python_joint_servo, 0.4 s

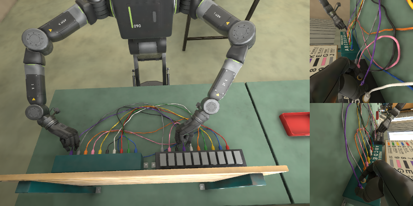R joints 87 51 -124 55 6 40 19, 627 -379 61, 72 2 -69, -1 100 2, 9, tips 15 30 124, 15 64 125, 7 44 74, -10 40 65, -22 39 59. L joints 93 34 -129 75 28 11 9, 635 153 62, 72 -4 -69, 4 100 -2, 9, tips 15 -30 124, 16 -64 125, 7 -43 74, -10 -41 64, -21 -39 59. Torso joints 327. Base. Camera 832 32 809, -50 -1 -87, 4 100 -3
right.servo_j([1.513, 0.882, -2.162, 0.965, 0.107, 0.695, 0.330])
right.gripper.move(0.009)
right.move_thumb(0.015, 0.030, 0.124)
right.move_index(0.015, 0.064, 0.125)
right.move_middle(0.007, 0.044, 0.074)
right.move_ring(-0.010, 0.040, 0.065)
right.move_little(-0.022, 0.039, 0.059)
left.servo_j([1.616, 0.595, -2.255, 1.300, 0.487, 0.200, 0.156])
left.gripper.move(0.009)
left.move_thumb(0.015, -0.030, 0.124)
left.move_index(0.016, -0.064, 0.125)
left.move_middle(0.007, -0.043, 0.074)
left.move_ring(-0.010, -0.041, 0.064)
left.move_little(-0.021, -0.039, 0.059)
torso.move(0.327)
base.move(0.000, 0.000, 0.000)

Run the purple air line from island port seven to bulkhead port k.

right.servo_j([1.537, 0.900, -2.171, 0.998, 0.094, 0.685, 0.342])
right.gripper.move(0.010)
right.move_thumb(0.015, 0.029, 0.124)
right.move_index(0.015, 0.065, 0.125)
right.move_ring(-0.010, 0.040, 0.066)
right.move_little(-0.021, 0.039, 0.059)
left.servo_j([1.637, 0.606, -2.263, 1.330, 0.486, 0.189, 0.162])
left.move_thumb(0.015, -0.029, 0.124)
left.move_index(0.015, -0.065, 0.125)
left.move_middle(0.006, -0.043, 0.074)
left.move_ring(-0.010, -0.041, 0.066)
